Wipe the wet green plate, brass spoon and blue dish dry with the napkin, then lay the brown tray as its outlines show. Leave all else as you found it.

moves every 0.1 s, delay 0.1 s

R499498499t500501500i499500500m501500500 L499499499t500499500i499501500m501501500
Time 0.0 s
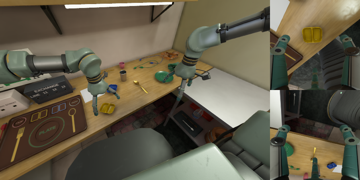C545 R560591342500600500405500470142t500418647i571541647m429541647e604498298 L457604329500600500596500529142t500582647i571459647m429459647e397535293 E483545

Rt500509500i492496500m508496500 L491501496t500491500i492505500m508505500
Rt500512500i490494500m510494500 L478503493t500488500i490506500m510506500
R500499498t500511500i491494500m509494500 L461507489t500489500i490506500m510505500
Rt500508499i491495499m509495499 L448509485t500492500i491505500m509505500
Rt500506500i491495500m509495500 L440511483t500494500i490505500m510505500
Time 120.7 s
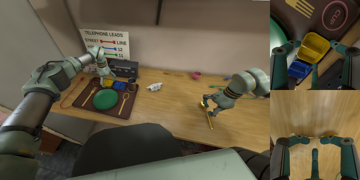C549 R611623316500600500559500580032t500476633i521512633m479512633e643561253 L445628383500600501426499568087t500554647i544475647m456475647e421561316 E491549

Lt500501500i499500500m500501500
Lt500502500i501499500m498500500
Lt500503500i502499500m497499500
Lt500504500i503498500m497498500
Lt500505500i506496500m494496500
Lt500502500
hold
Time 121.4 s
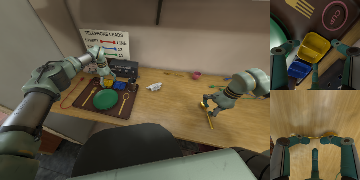C549 R611623316500600500559500580032t500476633i521512633m479512633e643561253 L445628383500600501426499568098t500559647i549472647m451473647e421561316 E491549

Li501499500
Lm500499500
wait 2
R499507499 L497487495
R499516498 L494476489
R499521498 L487466476
R499520498 L482466463
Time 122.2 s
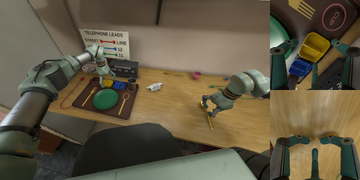C549 R611625315500600500559500580032t500476633i521512633m479512633e643561253 L445624381500600501426499567101t500559647i551470647m449471647e419559315 E491549

R499515499 L477469453
R499511499t500504500i496498500m504498500 L475473448e447489472
R500506499t500505500i495497500m504497500 L474476447
Rt500505500m504497500 L474478447
Rt500504500i495497500m505497500 L474478447
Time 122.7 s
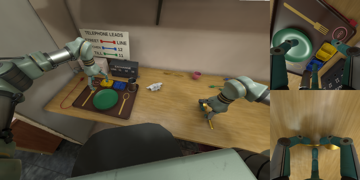C549 R611633316500600500559500580024t500480633i517510633m482510633e644561254 L434610360500600501426499568101t500559647i551470647m449471647e390551300 E491549

Rt500503500i495497500m505498500 L476479449
Rt500503500i495497500m505498500 L480483457
Rt500504500i495497500m505497500 L485487468
Rt500504500i495497500m505497500 L491493482
Rt500505500i495497500m505497500 L496496492
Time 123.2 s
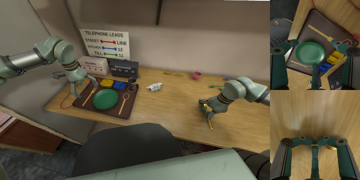C549 R611633316500600500560500580011t500485633i511506633m488507633e644561255 L425603341500600501426499568101t500559647i551470647m449471647e377547288 E491549

Rt500505499i497499499m500500499
Rt500505500i499500499 L500499499499500500500
Rt500505499
Rt500501498i496498497m505497497
Rt500502497i493496496m509495496 L499499499
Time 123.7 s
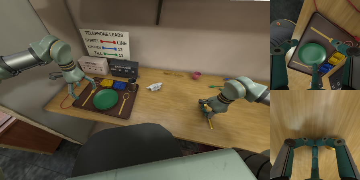C549 R611633316500600500559500580007t500491633i509505633m488508633e644561255 L424602340500600500426500568101t500559647i551470647m449471647e377547288 E491549

Ri493496496m509494495
hold
Ri496499498m506496496 L499499500
hold
hold
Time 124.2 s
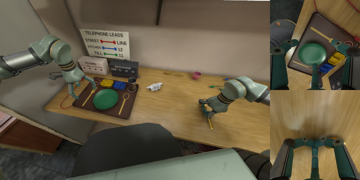C549 R611633316500600500559500580002t500490632i506502631m491505632e644561255 L424602340500600500426500567101t500559647i551470647m449471647e377547288 E491549

hold
R500486499
R498472499500501500500
R487459504500503500500
R473456508500507500500
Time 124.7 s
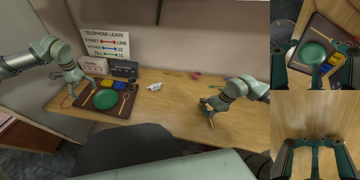C549 R611629316500600500560500580002t500490632i506502632m491505632e644561254 L424602340500600500426500568101t500559647i551470647m449471647e377547288 E491549

R457462513500509500500
R447472516500511500500
R442482518500511500500
R440487519500511500500
R439489519500512500500
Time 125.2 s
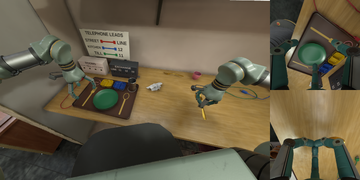C549 R590614323500600500571500570002t500490632i506502632m491505632e638550276 L424602340500600500426500567101t500559647i551470647m449471647e377547288 E491549

R439489519500513500500
R439490518500513501500
R439490518500513501500
R439490519501513501500
R439489519501513500500
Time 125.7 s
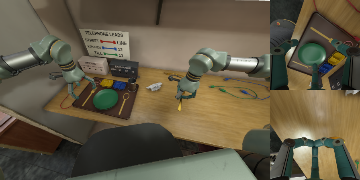C549 R562609332501600499584500554002t500490632i506502632m491505632e622542302 L424602340500600500426500567101t500559647i551470647m449471647e377547288 E491549

R440489519500513500500
R440490519500513501500
R441490519501512501500
R443490518501512501500e446493532
R452491514500510500500
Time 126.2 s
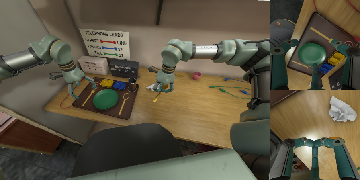C549 R534605341500600500593500536002t500490632i506502632m491505632e598539321 L424602340500600500426500567101t500559647i551470647m449471647e377547287 E491549

R464493511500508500500
R480496505
hold
R500498499501500501500
hold
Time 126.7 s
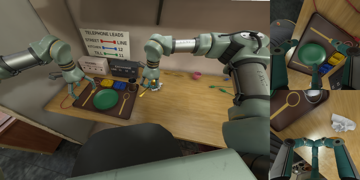C549 R522603345501600499596500528002t500490632i506502632m491505632e589537325 L425602340500600500426500567101t500559647i551470647m449471647e377547287 E491549

hold
hold
R500499499
R501500499
hold
hold
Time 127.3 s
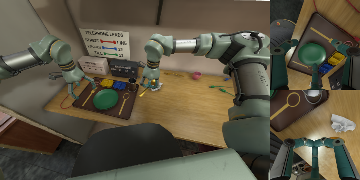C549 R522603345500600500596500528002t500490632i506502632m491505632e590538325 L424602340500600500426500567101t500559647i551470647m449471647e377547287 E491549

hold
B500500501
B499497510
B497493527
B495489545
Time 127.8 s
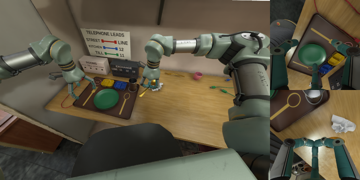C549 R523604345500600500596500528002t500490632i506502632m491505632e590538325 L425603339500600500426500568101t500559647i551470647m449471647e378547287 E491549

B494486556
B493484561
B493485558
B495488548
B497492531
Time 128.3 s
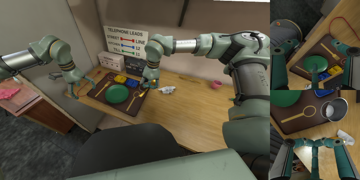C549 R522603346500600500596500528002t500490632i506502632m491505632e591538324 L424602340500600500426500567101t500559647i551470647m449471647e377547290 E491549

B498496515
B498497514
B495494528
R500498498 B492490546
B490487557
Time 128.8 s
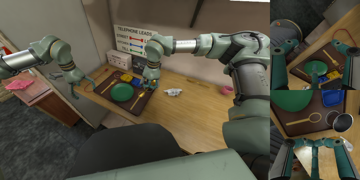C549 R523604345500600499596500528002t500490632i506502632m491505632e590538324 L425603339500600500426500567101t500559647i551470647m449471647e378547286 E491549

B489486560
B490487556
B492490545
B495494529
hold
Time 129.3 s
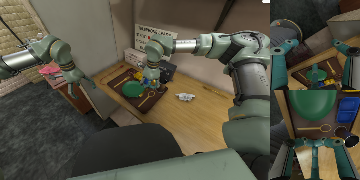C549 R522604346500600500596500528002t500490632i506502632m491505632e589538326 L424602340500600500426500568101t500559647i551470647m449471647e377547288 E491549

hold
hold
hold
hold
E499500
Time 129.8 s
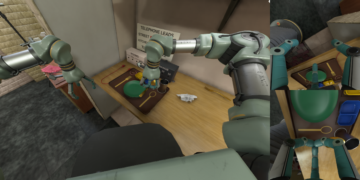C549 R522604345500600500596500528002t500490632i506502632m491505632e590538325 L425602340500600500426500567101t500559647i551470647m449471647e377547287 E491549

E486500
E460500
E432500
E417500
L501499499 E424500
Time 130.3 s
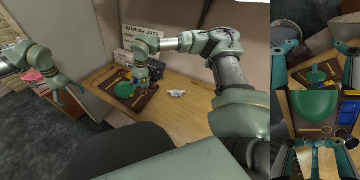C549 R502604348500600500590500544002t500490632i506502632m491505632e572538339 L407602325500600500415500553101t500559647i551470647m449471647e369547265 E481549

E450500
hold
hold
hold
hold
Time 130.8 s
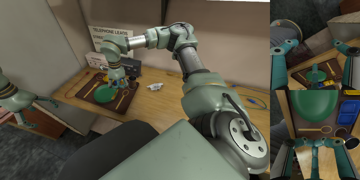C549 R476604345500600500578500563002t500490632i506502632m491505632e546538353 L389602302500600500406500533101t500559647i551470647m449471647e365547235 E469549

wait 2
R501512500
R501527500
R502544501
R502551501
R502547501
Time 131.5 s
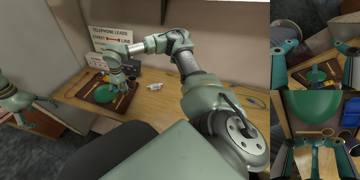C549 R477617346500600500578500563002t500490632i506502632m491505632e546546354 L389602302500600500406500533101t500559647i551470647m449471647e365547235 E469549

R502536500
R502519500
R501507499
hold
hold
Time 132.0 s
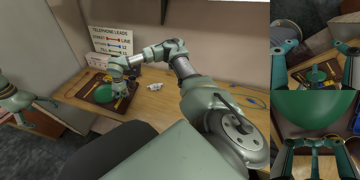C549 R477627346500600500578500563002t500490632i506502632m491505632e545552354 L389602302500600500406500533101t500559647i551470647m449471647e365547235 E469549

hold
R502504499500501500500
R503510498500502500500
R503513498
R502510498
hold
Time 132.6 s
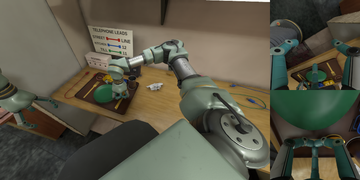C549 R477630346500600500579500562002t500490632i506502632m491505632e545554354 L389602302500600500406500533101t500559647i551470647m449471647e365547235 E469549

hold
R501500499
hold
hold
Rt500501499i498501498m503498498
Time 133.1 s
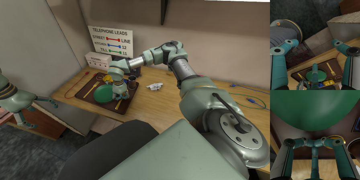C549 R478632346500600500579500562002t500490632i506501631m491505632e545555354 L389602302500600500406500533101t500559647i551470647m449471647e365547235 E469549

Rt500495500i504505500m498501500
Rt500489501i511509501m491505501
Rt500487502i513510501m489506501
Rt500491501i512508502m489506501
Ri506504501m495503501
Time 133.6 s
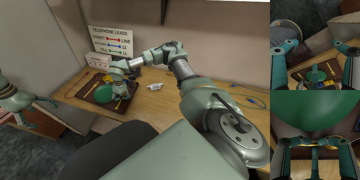C549 R478632345500600500579500562023t500479633i516510632m483510632e545555354 L389602302500600500406500533101t500559647i551470647m449471647e365547235 E469549

hold
hold
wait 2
R501485499
R501470499
R500453499i500499500
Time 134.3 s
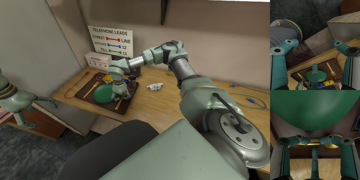C549 R478628345500600500579500562031t500477633i520512633m480512633e546553354 L389602302500600500406500533101t500559647i551470647m449471647e365547235 E469549

R502445500500502500500
R508445501500507500500
R518453504500514500500t500496500i503502500m497502500
R532467508500523500500t500490502i511507504m489506504
R544479512500531500500t500487508i518511514m482510513
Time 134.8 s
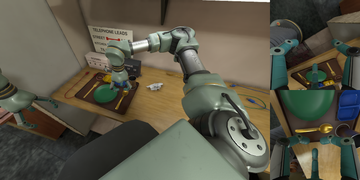C549 R481607347500600500585500552033t500475633i521512633m479512633e550541353 L389602302500600500406500533101t500559647i551470647m449471647e366547235 E469549

R554490514500534500500t500480513i517510513m483510512
R558495515500534500500t500485511i512507509m488507509
R559497515500534499500
R558498515500535499500t500495503
R557499515500536499500t500499500
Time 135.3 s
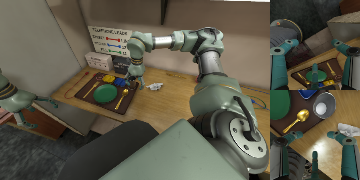C549 R508603354500600500600500496078t500453647i540523646m459524647e579542347 L388602302500600500406500533101t500559647i551470647m449471647e365547235 E469549

R557499515500537500500
R556499515500537500500
R556499515500537500500
R556499515500537499500
R557499515500537499500
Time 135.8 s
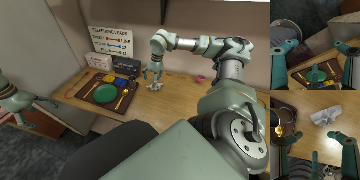C549 R534603361499600500580500440078t500453647i541523647m459524647e600547335 L388602302500600500406500533101t500559647i551470647m449471647e365547235 E469549

R557499515500537499500
R557498515500537500500
R556498515500537500500
R556498515500537499500
R556499514500537499500
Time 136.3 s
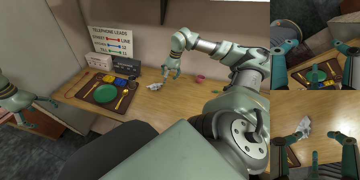C549 R561603369499600499533500406078t500453647i541523647m459524647e614552323 L388602302500600500406500533101t500559647i551470647m449471647e365547235 E469549

R556499514501537499500
R556499514501537499500
R556498514500536499500
R556498515500536499500
R556498515500537499500
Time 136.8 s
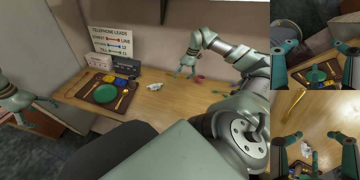C549 R587604376500600500475499403078t500453647i541523647m459524647e620555314 L388602302500600500406500534101t500559647i551470647m449471647e365547236 E469549

R556498515500537499500
R556498515501537500500
R556499514501536499500
R557499514501535499500
R557501515500534499500
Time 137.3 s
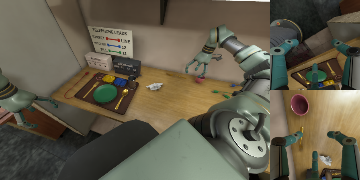C549 R613604383500600500425500434078t500453647i541523647m459524647e620555314 L388602302500600500406500533101t500559647i551470647m449471647e365547235 E469549

R556504515500534499500
R548510513500533499500
R538516509501530499500
R523522505501520499500
R512523502
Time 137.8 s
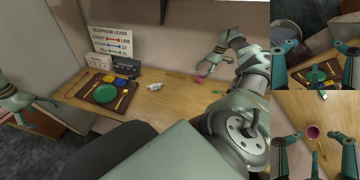C549 R633610389500600500403500476078t500453647i541523647m459524647e615554320 L388602302500600500406500533101t500559647i551470647m449471647e365547235 E469549

R503516500
hold
R499500499
hold
hold
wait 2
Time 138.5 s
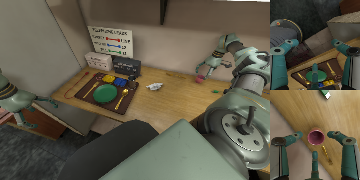C549 R634615389500600500402500478078t500453647i541523647m459524647e615555321 L388602302500600500406500533101t500559647i551470647m449471647e365547235 E469549

R498497498
hold
R498497498
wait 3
R499508498
R498517498
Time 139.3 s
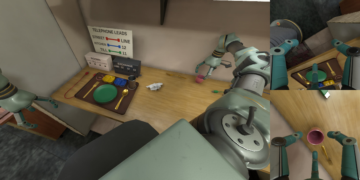C549 R634614389500600500403500478078t500453647i541523647m459524647e615555321 L388602302500600500406500533101t500559647i551470647m449471647e365547235 E469549

R499523498
R499522499
R499517499
R499512498
R499506498
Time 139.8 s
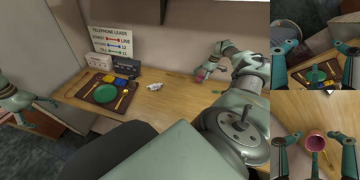C549 R633624389500600500402500478078t500453647i541523647m459524647e614557321 L388602302500600500406500534101t500559647i551470647m449471647e365547235 E469549

hold
hold
Rt500504499i496498499m504498499
R500498499t500510493i490494490m510494490
Rt500512489i490494489m510494489
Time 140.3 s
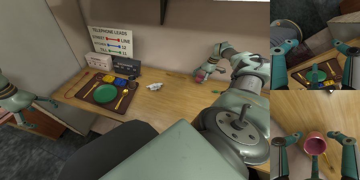C549 R634626389500600500403500478069t500457645i537521645m463521645e614557321 L388602302500600500406500533101t500559647i551470647m449471647e365547235 E469549

Rt500511488i492495490m508495490
Rt500506497i497499500m503499500
Ri495497501m505497501
Rt500504502i491495499m509495499
Rt500505500
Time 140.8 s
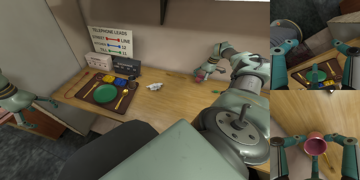C549 R634626389500600500403500478053t500466638i530517638m470517639e614557321 L388602302500600500406500533101t500559647i551470647m449471647e365547235 E469549

Rt500506498
Ri492496497m508496497
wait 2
R499484498 L499499485
R497470499 L499499471
R487457499 L498498454
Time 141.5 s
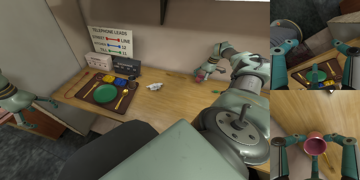C549 R634625389500600500403500478052t500466639i529517638m471517638e614557321 L388602301500600500406500534101t500559647i551470647m449471647e364547234 E469549

R474454499500499500500 L498498446
R458462500 L498499450
R446474502500499500500 L499500461
R439485504500499500500 L499500478
R436491504
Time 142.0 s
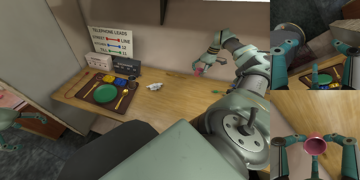C548 R618608390500600500403501477052t500466638i529517638m471517638e616554320 L387602280499600500406499533101t500559647i551470647m449471647e360548214 E469549

R436493503500498501500
R436493502500498501500
R436493502
R436492502500498500500
R436493502e476495523
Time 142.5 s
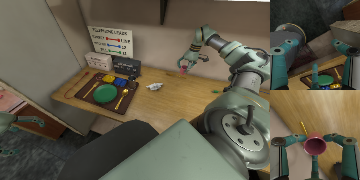C549 R588605392500600500403500475052t500466638i529517638m471517638e610553326 L387602279500600500406500533101t500559647i551470647m449471647e360548214 E469549

R436493503e474494523
R437493503500499501500
R437492503500498501500
R436492502
R436493502500498500500
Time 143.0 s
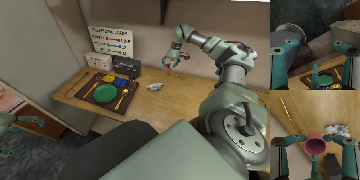C549 R559603394500600500404500472052t500466638i529517638m471517638e597551337 L387602279500600500406500533101t500559647i551470647m449471647e360548214 E469549

R437493502
R440493502500498500500
R449494502
R462495501500499501500
R479496500
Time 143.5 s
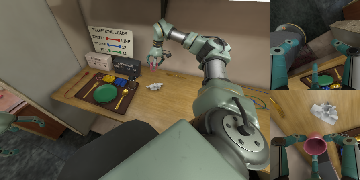C549 R533601396501600500405500469052t500466638i529517638m471517638e581550347 L388602278500600500406500534101t500559647i551470647m449471647e361548213 E469549

hold
hold
hold
hold
hold
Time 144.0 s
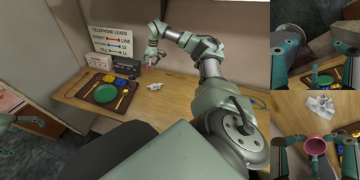C549 R529600396500600500405500469052t500466638i529517638m471517638e579550347 L387602278500600500406500533101t500559647i551470647m449471647e361548213 E469549

hold
hold
R501498499
Rm509496496
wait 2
R502498498 B501500501
R506498497 B502502502
R512499496500501500500 B504504504
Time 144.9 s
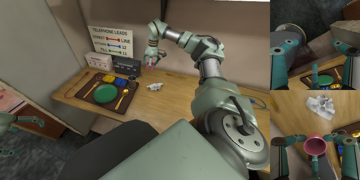C549 R529600396500600500405500469051t500466638i529517638m471517638e580550347 L387602278500600500406500533101t500559647i551470647m449471647e360548213 E469549

R517498494 B506505506
R521498492500502499500 B509506509
R526498491500503499500 B510508511
R529498490500503500500 B511509511
R531498489500503500500 B512509512
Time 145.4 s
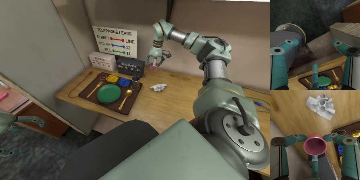C549 R539601394500600500404500472051t500466638i529517638m471517638e588550343 L387602278500600500406500533101t500559647i551470647m449471647e360548213 E469549

R532497489 B512509512
R531498489500502500500 B511509512
R529498489500503500500 B510509510
R526498490i491496496m508496497 B509507509
R521498492500502500500 B508506508
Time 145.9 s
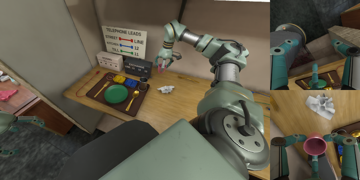C549 R553600389500600500403500476051t500466638i529517638m471517638e599551336 L387602278500600500406500534101t500559647i551470647m449471647e360548213 E469549

R516498494 B506504506
R510498495500501500500 B504503504
R507498496
R507498495 B501501502
R510498494500501500500 B503502503
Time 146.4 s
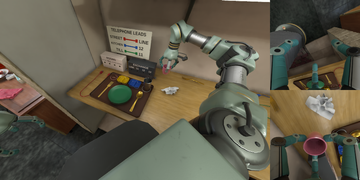C549 R559600387500600500402500478051t500466638i529517638m471516638e604552333 L388602278500600500406500533101t500559647i551470647m449471647e361548213 E469549

R514498493 B506504506
R518498492500502500500 L499500500500500499500 B509506508
R522498489500502499500 B511507510
R526497487500503499500 B512508511
R529497485500503500500 B512508511
